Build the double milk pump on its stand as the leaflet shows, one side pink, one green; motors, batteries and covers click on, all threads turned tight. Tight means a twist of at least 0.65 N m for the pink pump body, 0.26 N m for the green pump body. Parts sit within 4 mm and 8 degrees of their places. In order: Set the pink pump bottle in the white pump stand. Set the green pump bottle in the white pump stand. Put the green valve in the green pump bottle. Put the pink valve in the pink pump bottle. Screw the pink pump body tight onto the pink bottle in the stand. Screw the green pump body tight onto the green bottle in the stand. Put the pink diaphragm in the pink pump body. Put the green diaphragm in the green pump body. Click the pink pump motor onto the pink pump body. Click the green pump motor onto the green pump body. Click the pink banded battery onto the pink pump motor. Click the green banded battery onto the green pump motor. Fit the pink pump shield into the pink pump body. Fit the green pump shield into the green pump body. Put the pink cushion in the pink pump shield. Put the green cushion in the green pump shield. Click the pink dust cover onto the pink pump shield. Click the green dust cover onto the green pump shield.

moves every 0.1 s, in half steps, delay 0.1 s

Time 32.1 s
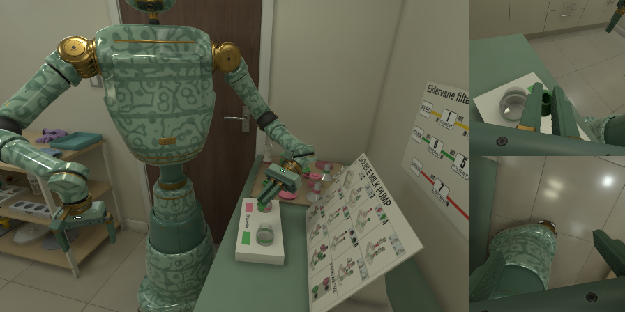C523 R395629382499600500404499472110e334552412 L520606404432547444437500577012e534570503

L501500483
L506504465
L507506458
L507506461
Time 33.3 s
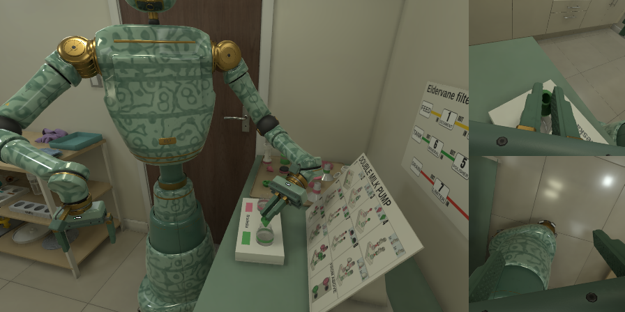C523 R395629382499600500404499472110e334552412 L522611392431546444437500578012e532571488

L499524502
L500522503
L500512500
L500504500
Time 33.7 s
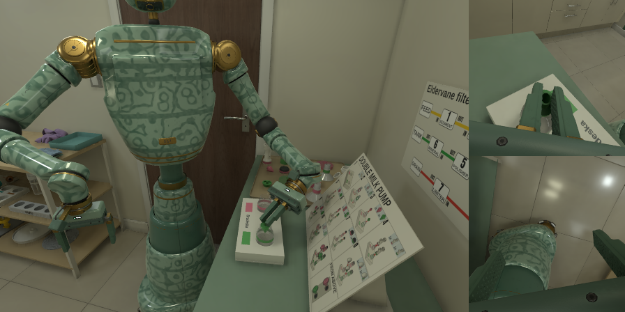C523 R395629382499600500404499472110e334552412 L522616392431546444437500578012e531572487

hold
hold
L499500502501500498520
hold
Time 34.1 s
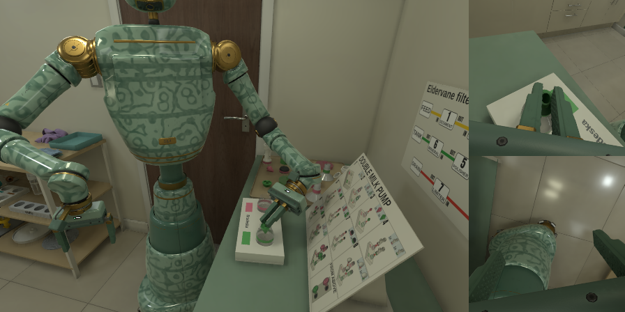C523 R395629382499600500404499472110e334552412 L522616392431546444437500578012e531572487

L500500500
hold
L502498501
L508494506
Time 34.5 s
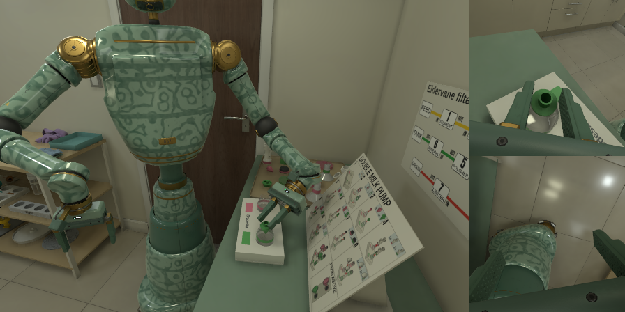C523 R395629382499600500404499472110e334552412 L522616392431547444437500578032e531572487

L517486514498500499500
L533470526494504495500
L546456539489510488500e527484533
L553444561480520478500e531478553
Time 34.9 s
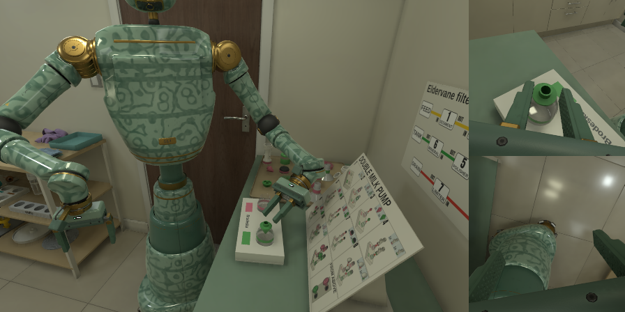C523 R395629382499600500404499472110e334552412 L528610397432547444440506579032e535569492

L553444582472528468500
L544456603470532461500
L534474618471534457500
L521490626475536455500e494474603
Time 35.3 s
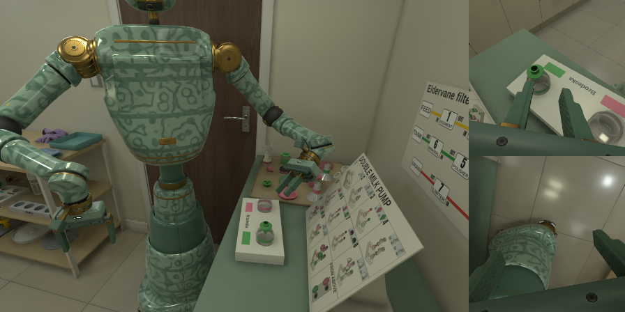C523 R395629382499600500404499472110e334552412 L538601418435555448464537585032e541563511

L516502629479538453500e478478600
L510514630483538452500e468478596
L508520630489538448500e455480593
L506526631494538448500e442482590
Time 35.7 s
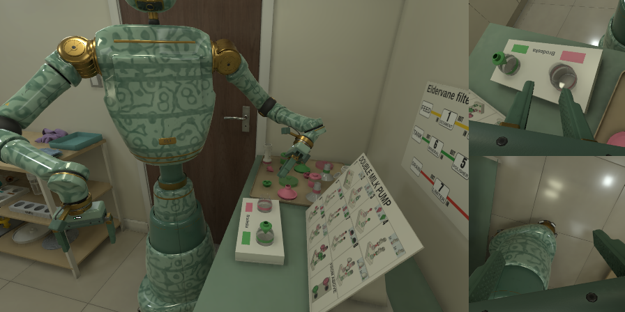C523 R395629382499600500404499472110e334552412 L541604446446572456504554584032e534558532

L508530630499536446500e429484584
L508534630504534446500e417486576
L506534631510532445500e405488569
L505536633517530446500e394488560
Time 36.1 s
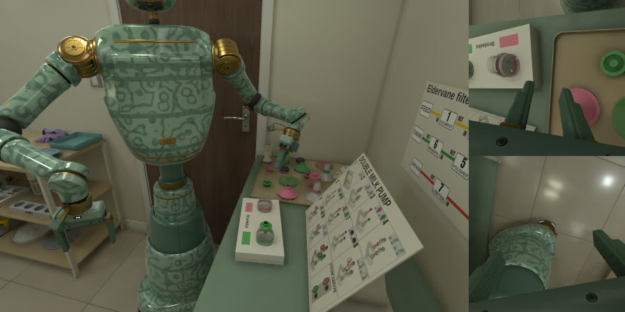C523 R395629382499600500404499472110e334552412 L542610473469590469545543579032e516555548

L505538633524524447500e386488547
L503538632532518451500e384488535
L501536632538510456500e384492519
L493534628544500464500e383508495
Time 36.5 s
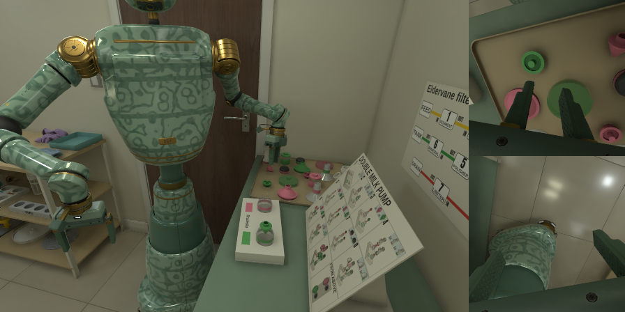C523 R395629382499600500404499472110e334552412 L543618501501600492564506576032e491553556

L485534619546492474500e401512484
L480526588537488487500e436506485
L478518557524486497500e465502491
L485512527511490499500
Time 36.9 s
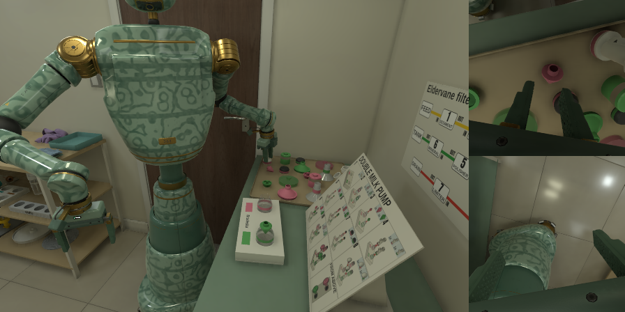C523 R395629382499600500404499472110e334552412 L539624521512598518558479579032e477554554

hold
L499500502
hold
L499504502
L500522506
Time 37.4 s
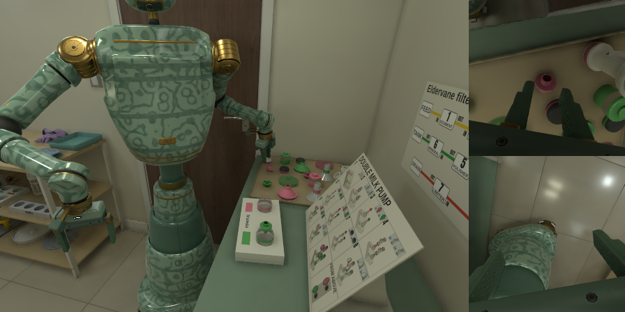C523 R395629382499600500404499472110e334552412 L539624522512597520557477579032e476554554

L504540511
L505544512
L504542511500502500500
L503536508
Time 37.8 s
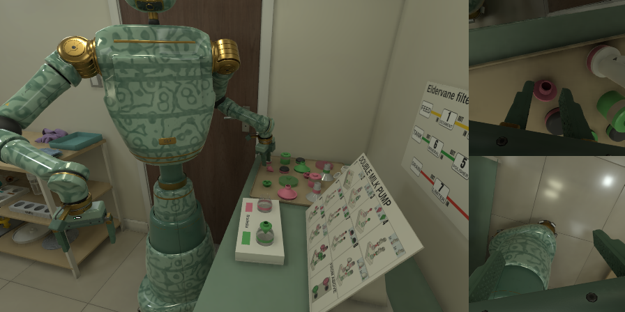C523 R395629382499600500404499472110e334552412 L539633524511597520557477579032e477556552

L502528507
L502516504
hold
L500500500
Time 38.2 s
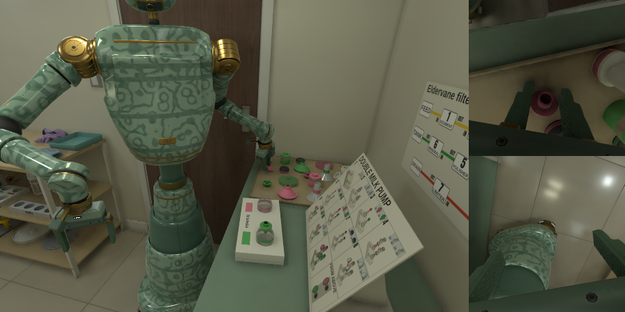C523 R395629382499600500404499472110e334552412 L540638525511597520557477579032e477557552

hold
L500500500500500500478
hold
hold
hold
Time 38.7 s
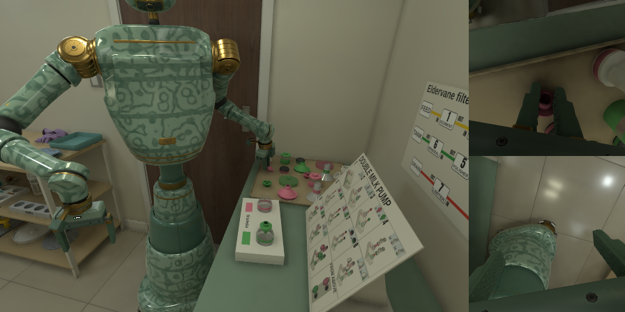C523 R395629382499600500404499472110e334552412 L540638525512597520557477579016e477557552

hold
hold
L500498500500500500496
L500488500
L498478499496498502500
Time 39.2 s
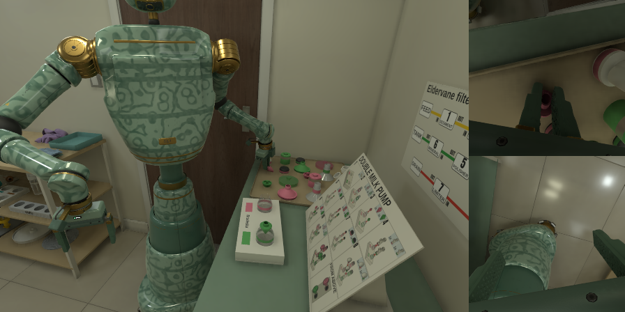C523 R395629382499600500404499472110e334552412 L540637525512597520557477579013e477557552

L498470490484492507500
L497464479470484511500e490490505
L494468455460476516500e487506491
L487474431453468521500e499514489
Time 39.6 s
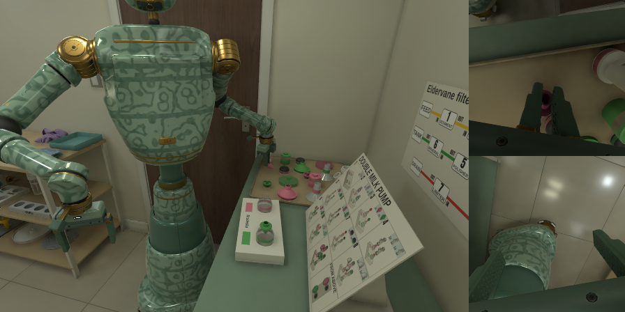C523 R395629382499600500404499472110e334552412 L539631522505600505551493586012e476555553

L483476415455460525500
L484474405458456530500
L482472398463454537500
L479470392467452542500
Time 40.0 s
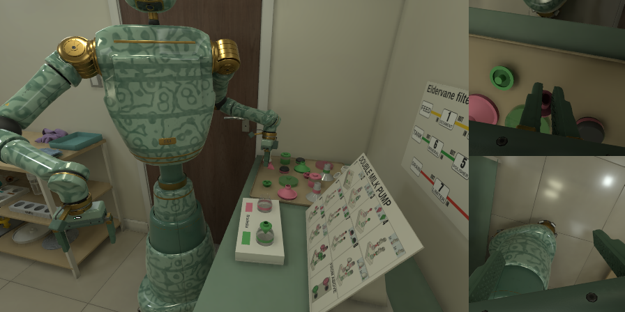C523 R395629382499600500404499472110e334552412 L536625503489596472522529593012e480558551

L476468390473450548500e537520484
L475466387479450553500e541522480
L475462384482452558500e549522479
R500500500 L474460386488454561500e561514484
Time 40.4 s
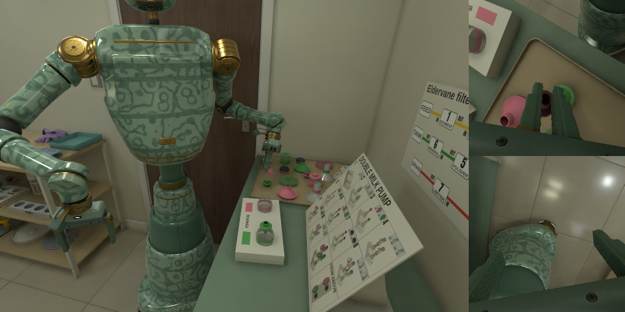C523 R395629382499600500404499472110e334552412 L531618479472581448474545585012e489562548

L473460387494458566500e564514481
L471460389498460570500e559518471
L472462397503464568500e548522465
L473466409505468562500e534522463
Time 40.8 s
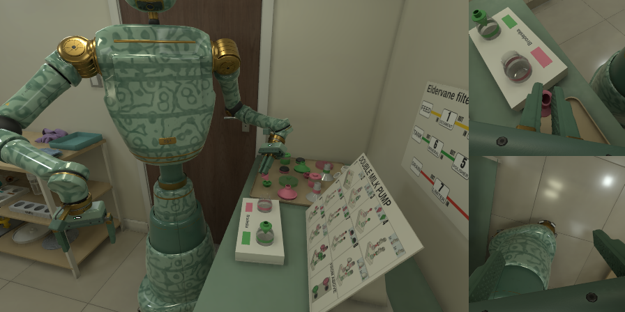C523 R395629382499600500404499472110e334552412 L526609455455560434432525569012e502566542

L476478435502478547500
L481492463501486530500
L490498484
L497500495500498503500
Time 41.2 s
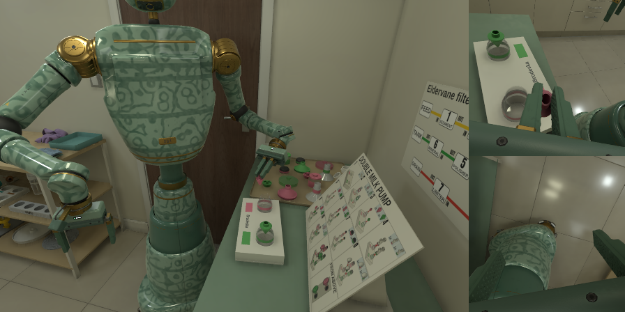C523 R395629382499600500404499472110e334552412 L521605443449547428419500559012e504569538

hold
hold
L507502485500500500500
L516506469
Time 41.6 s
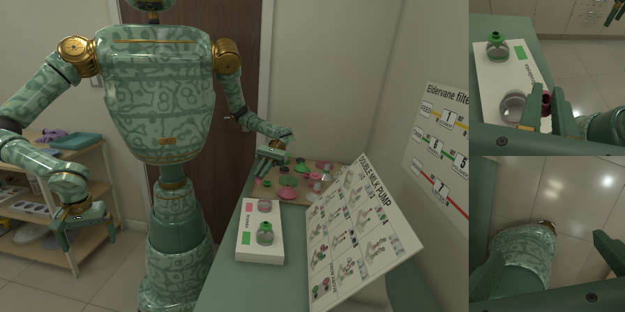C523 R395629382499600500404499472110e334552412 L521605442449547428419500558012e505569537

L520508462
L517508465e517516467
L513508472
L510508479
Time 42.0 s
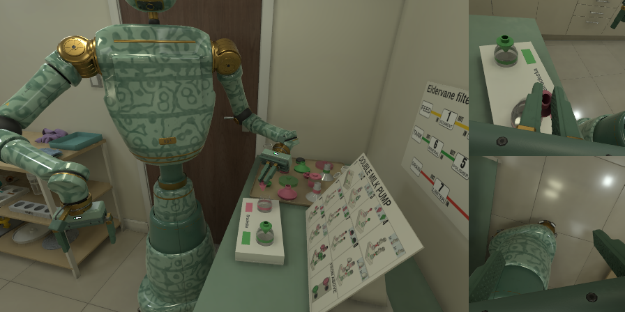C523 R395629382499600500404499472110e334552412 L525607434448547428419500558012e509572530

L507510485502500501500
L505510491
L501516498
L499520502
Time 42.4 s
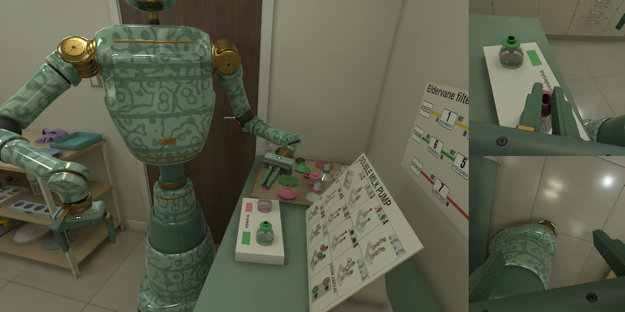C523 R395629382499600500404499472110e334552412 L526609431448547429419499559012e511573527

L499522502
L500524500
L500524500
L500522500
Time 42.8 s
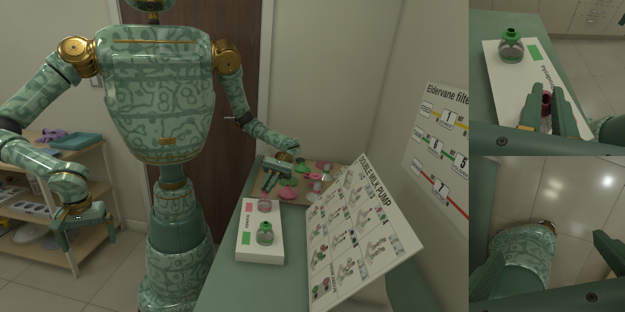C523 R395629382499600500404499472110e334552412 L526614431448547428419499559012e510574526

L500512500
hold
hold
L500502500500500500540
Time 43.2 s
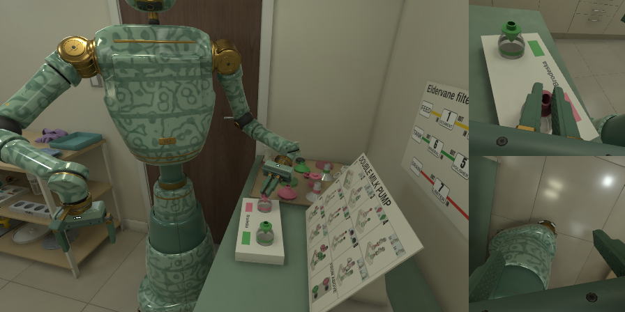C523 R395629382499600500404499472110e334552412 L526616431448546428419499559012e509575525

L500502500500500500540e493504496
L499500502500500500540
L500498500500500500527
hold
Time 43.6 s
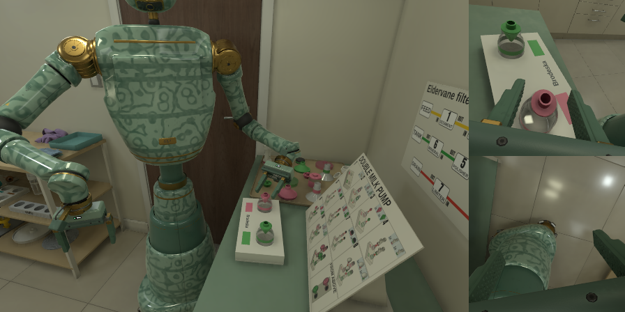C523 R395629382499600500404499472110e334552412 L526617431448546428419499559072e509575525

hold
L503496505
L507492511
L516486527501502498500
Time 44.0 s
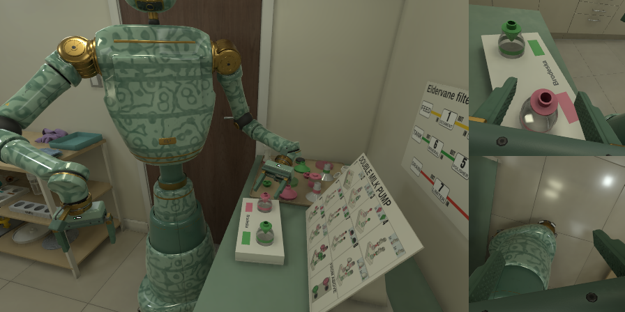C523 R395629382499600500404499472110e334552412 L527616432448546428419499559072e509575526

L528480547503506497500
L534482574506516492500
L539490599513528485500e549452547
L540498616515538476500e553446545
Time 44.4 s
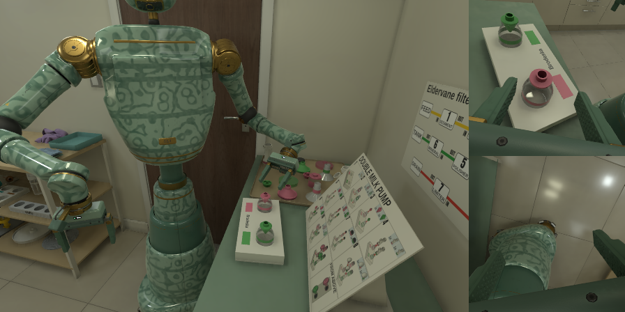C523 R395629382499600500404499472110e334552412 L534613448444554437426501567072e517567534

L542500623517546470500e550440546
L541502627517550465500e540440542
L540502629514554462500e525444542
L539502627514554459500e505452544
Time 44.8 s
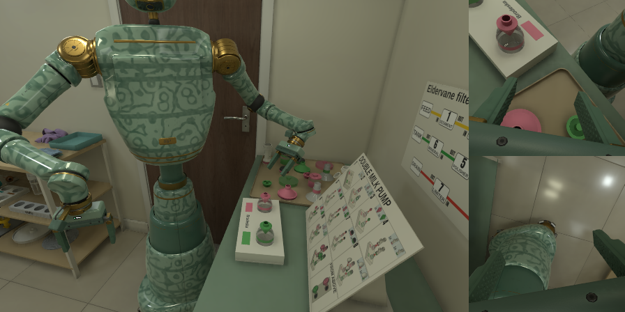C523 R395629382499600500404499472110e334552412 L543613474443574465455508589072e525555544

L537500626511554457500e485460545
L536498625509554455500e462472544
L533498625508554454500e440484543
L530496625506554453500e415496541
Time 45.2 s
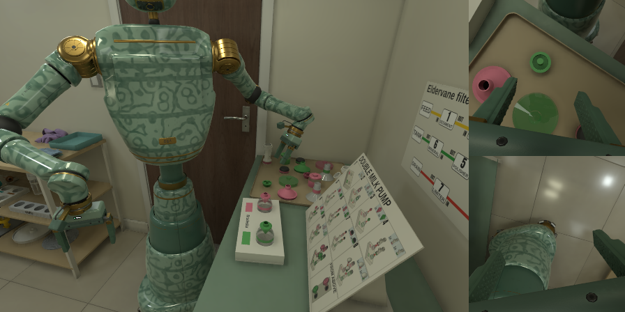C523 R395629382499600500404499472110e334552412 L550613501462592489495510599072e517548553

L527492626505554451500e387518525
L519488626502552454500e364536505
L506486626501544459500e363530494
L483486619502530467500e372512493
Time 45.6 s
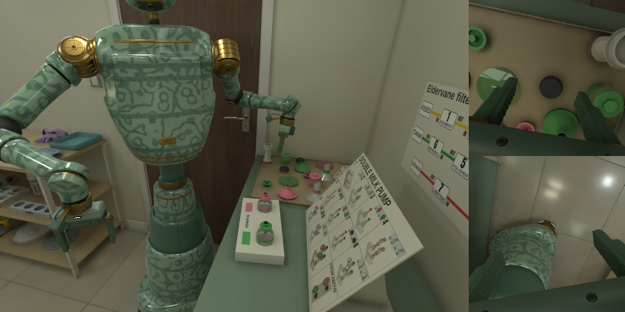C523 R395629382499600500404499472110e334552412 L554610527492600498533504594072e491553556

L459486610503516479500e381508483
L448490582502502491500e409512475
L453498546502490501500
L468504520503486505500
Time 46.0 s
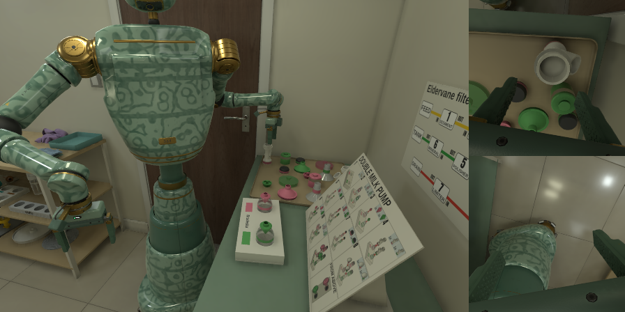C523 R395629382499600500404499472110e334552412 L545608545501600499537501593072e472554553

hold
hold
hold
L499524502499500502500
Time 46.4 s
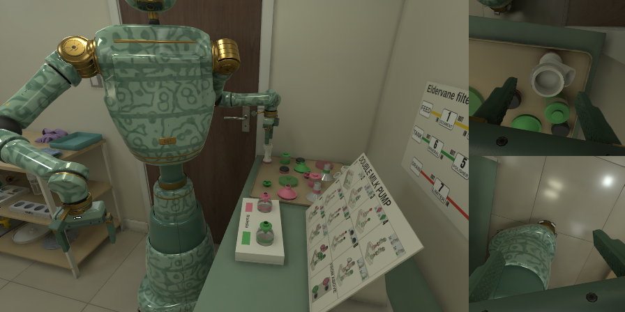C523 R395629382499600500404499472110e334552412 L543609546500600500534500594072e471554553

L497546503497500500500
L499548502
L499538502e498524477
L499522502
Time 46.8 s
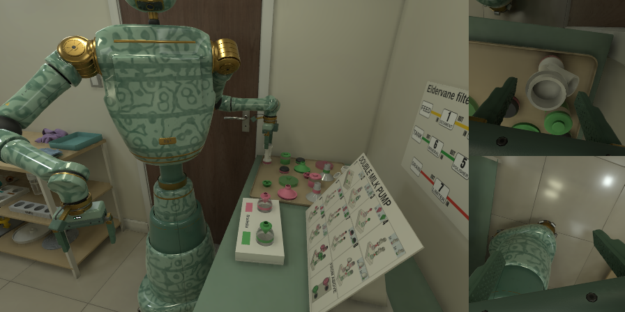C523 R395629382499600500404499472110e334552412 L543618546499600499534501594072e471559549

hold
hold
hold
L500500500500500500460
L500500500500500500460
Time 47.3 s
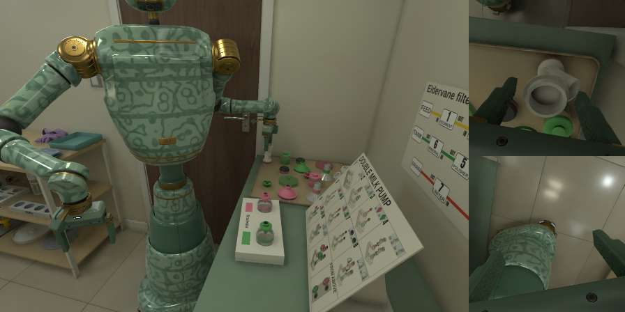C523 R395629382499600500404499472110e334552412 L542619546499600499534501594064e471559548

L500500500500500500460
L500498500500500500490
L500498500499500502490
L500500500500500500490
L500494500500500500500
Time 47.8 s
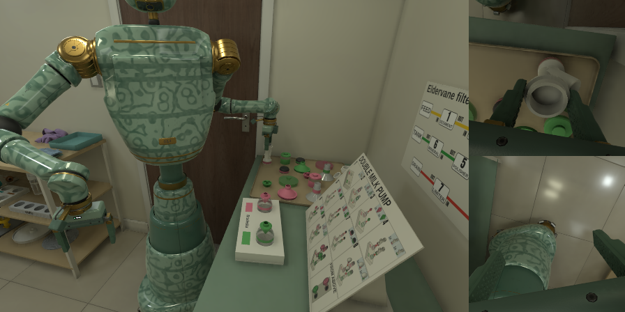C523 R395629382499600500404499472110e334552412 L543619546499600499534502594051e471559548

L498482499
L505470485500502500500
L511460459502506501500
L517458425500508503500e534496513
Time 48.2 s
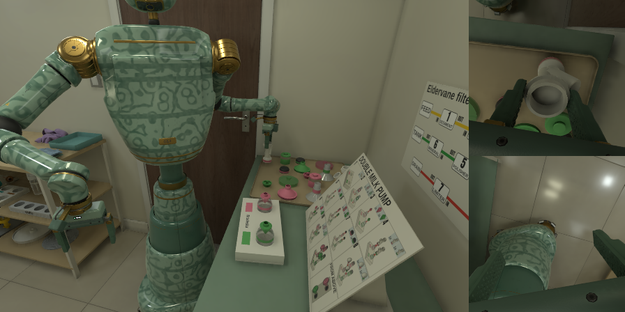C523 R395629382499600500404499472110e334552412 L543614544499600499535501594051e472557551

L521466392497506503500e552504510
L521474371486504507500e569506509
L516478367471502515500e577504505
L513480364465500520500e585504499
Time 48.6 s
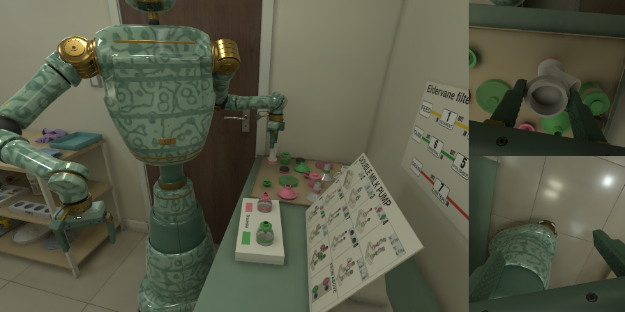C523 R395629382499600500404499472110e334552412 L547607520495600493539508592051e486558552

L509480363468500522500e592506491
L505480362476500522500e598508481
L503480364486500520500e604506470
L500480364496498517500e609504459
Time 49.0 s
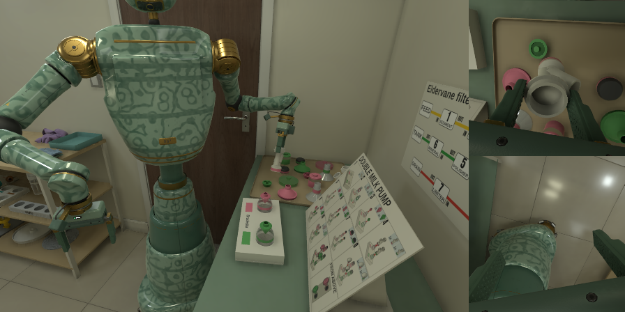C523 R395629382499600500404499472110e334552412 L549603491480595474535531588051e507559549

L498478367501496514500e612500448
L492476370508494506500e613494438
L486476372514490502500e615486424
L479474374518486494500e613474410
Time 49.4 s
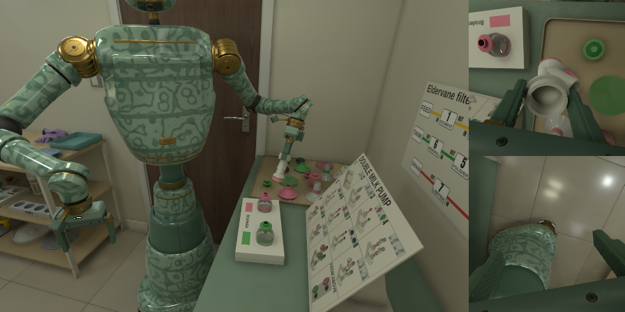C523 R395629382499600500404499472110e334552412 L548599463474594478530530590051e532557536

L469472379522482487500e614462394
L457470393523480483500e603454385
L445470414521478478500e580456382
L442472435518478476500e546476387
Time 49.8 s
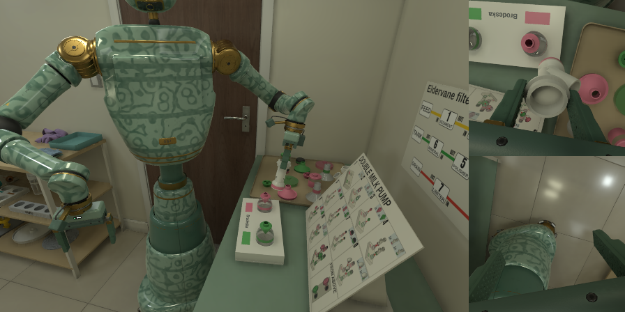C523 R395629382499600500404499472110e334552412 L541593439485599492520511597051e553548512

L450482457513482479500e520496409
L463490476505490485500
L481496489501496493500
L494498498
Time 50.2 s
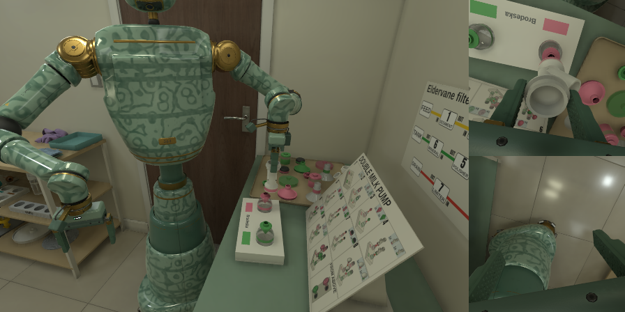C523 R395629382499600500404499472110e334552412 L531590431500600499511501599051e556548498

hold
hold
L492504501498490499500
L485512503498480496500
